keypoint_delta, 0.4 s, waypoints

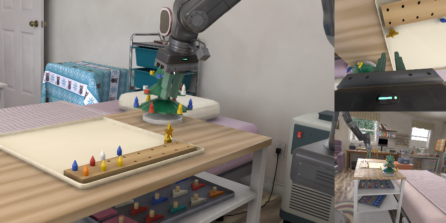R 19 220 1177, -16 97 19, -74 0 -67, 22. Base. Camera 1158, 1 22 97, 100 -6 0

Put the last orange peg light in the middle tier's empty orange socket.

R423521366519500499506500518 B500500500
